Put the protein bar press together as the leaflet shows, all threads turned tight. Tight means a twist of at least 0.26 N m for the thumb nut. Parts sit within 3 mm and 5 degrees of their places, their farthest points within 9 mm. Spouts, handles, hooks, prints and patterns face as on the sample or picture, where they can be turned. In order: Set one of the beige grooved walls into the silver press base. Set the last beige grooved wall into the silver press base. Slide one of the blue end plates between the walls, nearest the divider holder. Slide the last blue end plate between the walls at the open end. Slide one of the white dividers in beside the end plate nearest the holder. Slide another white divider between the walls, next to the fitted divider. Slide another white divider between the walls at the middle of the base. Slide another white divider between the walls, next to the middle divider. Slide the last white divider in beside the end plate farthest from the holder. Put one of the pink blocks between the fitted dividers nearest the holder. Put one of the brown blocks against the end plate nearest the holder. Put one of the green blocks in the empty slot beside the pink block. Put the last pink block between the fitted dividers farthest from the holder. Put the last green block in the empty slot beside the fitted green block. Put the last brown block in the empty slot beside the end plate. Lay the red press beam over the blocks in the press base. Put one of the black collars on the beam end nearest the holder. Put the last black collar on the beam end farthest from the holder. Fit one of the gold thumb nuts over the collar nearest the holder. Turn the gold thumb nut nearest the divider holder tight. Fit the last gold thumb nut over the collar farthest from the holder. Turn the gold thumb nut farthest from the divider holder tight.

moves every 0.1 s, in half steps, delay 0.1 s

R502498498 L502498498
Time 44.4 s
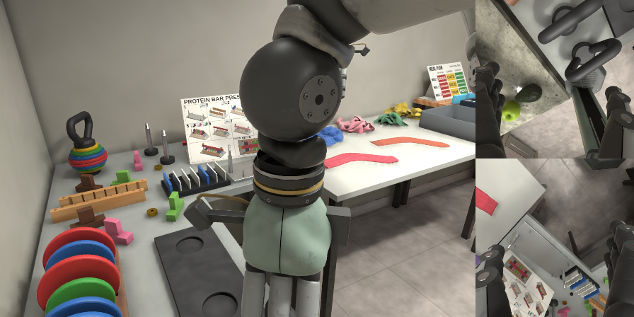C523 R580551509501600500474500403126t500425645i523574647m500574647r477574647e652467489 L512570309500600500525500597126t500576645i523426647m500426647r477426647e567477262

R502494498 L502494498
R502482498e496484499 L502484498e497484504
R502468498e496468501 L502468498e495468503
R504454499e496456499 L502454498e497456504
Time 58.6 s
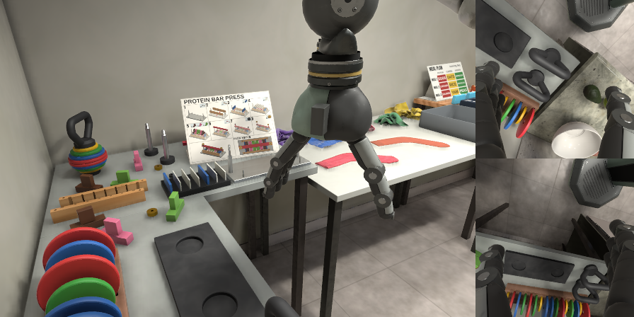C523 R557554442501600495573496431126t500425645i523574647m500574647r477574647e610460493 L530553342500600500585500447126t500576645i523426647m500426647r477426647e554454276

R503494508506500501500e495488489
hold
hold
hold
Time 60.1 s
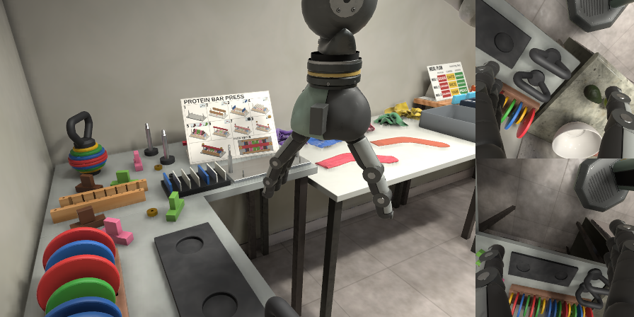C523 R557553445500600500572500431126t500425645i523574647m500574647r477574647e610457492 L530553343500600500585500447126t500576645i523426647m500426647r477426647e552454276

B532498468
B539497462
B545496456
B548495452
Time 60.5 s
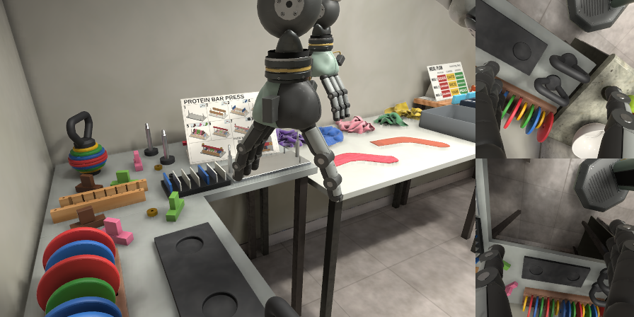C523 R552553457500600500566500425126t500425645i523574647m500574647r477574647e609457499 L516553358500600500580500439126t500576645i523426647m500426647r477426647e533455290

B551495448
B551495448
B550496450
B547496452
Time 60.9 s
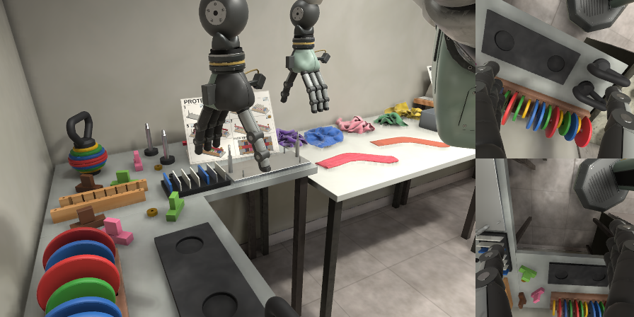C523 R547553479500600500554500416126t500425645i523574647m500574647r477574647e610457512 L496553387501600500569500428126t500576645i523426647m500426647r477426647e502454317

B544496455
B539496461
B532497468
B523498477
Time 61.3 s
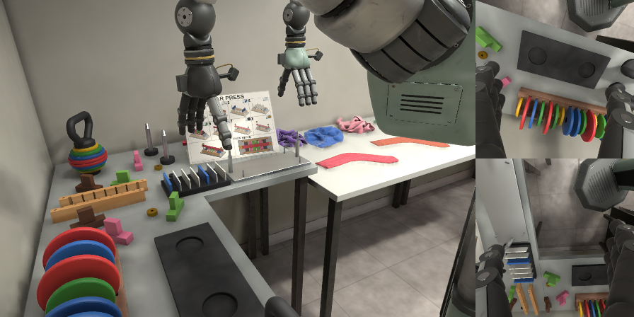C523 R545553499500600500542500409126t500425645i523574647m500574647r477574647e613457523 L482553415501600500559500419126t500576645i523426647m500426647r477426647e479454344

B515499485
B506500493
B506502491
B514504478
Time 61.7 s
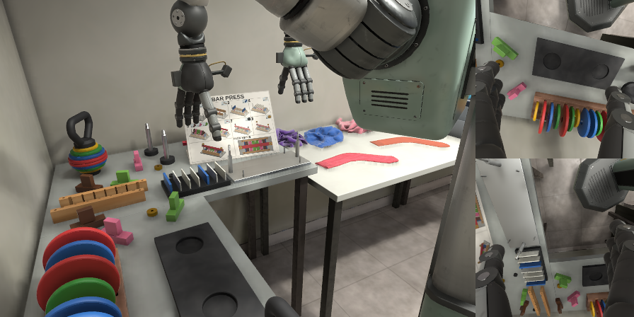C523 R546553507500600499537499407126t500425645i523574647m500574647r477574647e614457527 L478553426500600500555500416126t500576645i523426647m500426647r477426647e472454355

B525507462
B535508448
B543509439
B547510433
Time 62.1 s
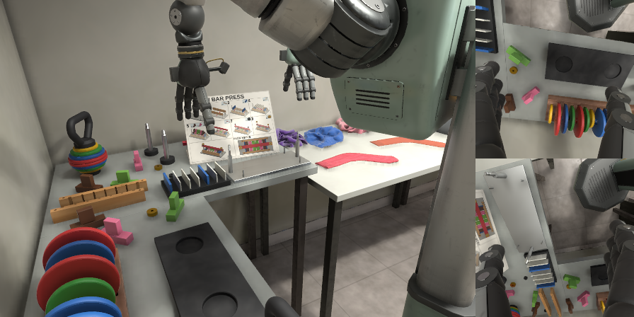C523 R549552514500600500527500404126t500425645i523574647m500574647r477574647e618457529 L474552441500600501546501411126t500576645i523426647m500426647r477426647e459455373

B548510430
B545509432
B541509438
B534508448
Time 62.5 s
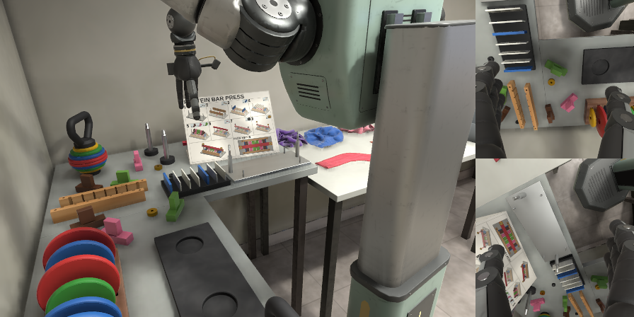C523 R555553534500600499507499400126t500425645i523574647m500574647r477574647e627457532 L467554477501600500527499404126t500576645i523426647m500426647r477426647e440454412

B526506461
B516503476
hold
hold
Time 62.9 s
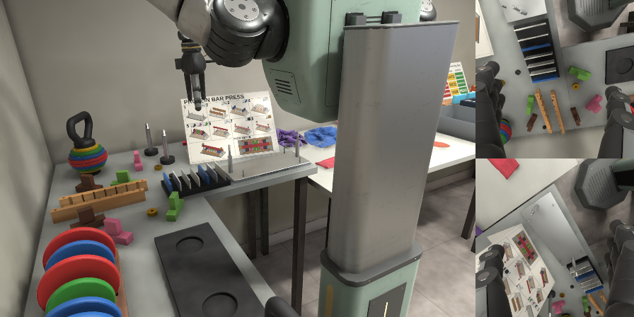C523 R563553544500600499495499400126t500425645i523574647m500574647r477574647e634457533 L468553498500600500515500401126t500576645i523426647m500426647r477426647e432454436

hold
hold
hold
hold
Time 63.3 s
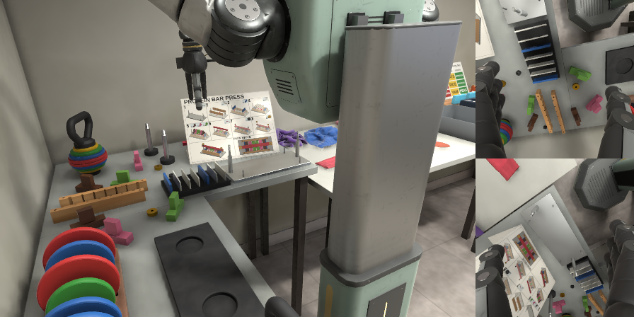C523 R564552542500600500495500400126t500425645i523574647m500574647r477574647e634457533 L469552497500600500514500401126t500576645i523426647m500426647r477426647e432454436

hold
hold
hold
hold
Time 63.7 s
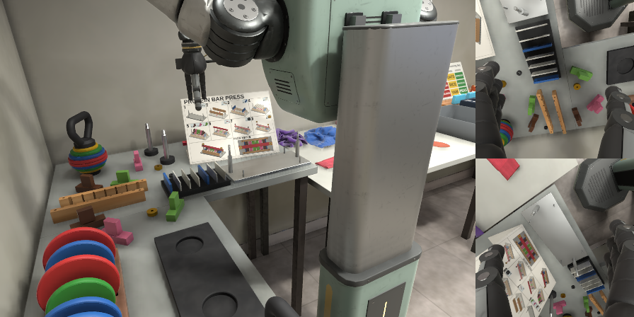C523 R563553544500600499495499400126t500425645i523574647m500574647r477574647e633457533 L468553499501600500515500401126t500576645i523426647m500426647r477426647e432454437

R508506501 L501486496
R517520510500502500500 L496476499t500498500i500502500m500502500r500502500
R531538523500504500500 L470476500t500495500i500505500m500505500r500505500
R544550531500504500500 L442488498502498500500t500492500i500508500m500508500r500508500
